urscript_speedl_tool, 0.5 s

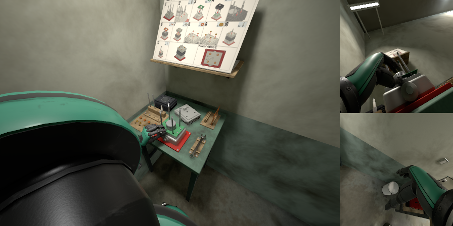R 561 151 -145, 0 100 0, 70 0 71, 96, tips 15 -12 123, 21 106 124, 4 106 125, -13 107 122, -28 104 102. L -53 466 383, 91 2 42, -6 100 8, 16, tips 15 -30 125, 24 -61 126, 6 -61 125, -10 -40 66, -22 -38 59. Base. Head 45 39. Camera 554, -3 66 75, 100 4 0

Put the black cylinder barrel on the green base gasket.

speedl(in_tool([0.000, 0.000, 0.000, 0.00, 0.00, 0.00]), a=5) # right
rq_move(0) # right
set_thumb([0.000, 0.000, 0.000]) # right
set_index([0.000, 0.000, 0.000]) # right
set_middle([0.000, 0.000, 0.000]) # right
set_ring([0.000, 0.000, 0.000]) # right
set_little([0.000, 0.000, 0.000]) # right
speedl(in_tool([0.028, -0.013, -0.051, 0.00, 0.00, 0.00]), a=5) # left
rq_move(218) # left
set_thumb([0.000, -0.022, -0.002]) # left
set_index([0.000, 0.000, 0.000]) # left
set_middle([0.000, 0.000, 0.000]) # left
set_ring([0.000, 0.000, 0.000]) # left
set_little([0.000, -0.002, 0.001]) # left
set_base([0.000, 0.000, 0.000])
set_head([0.00, 0.00])
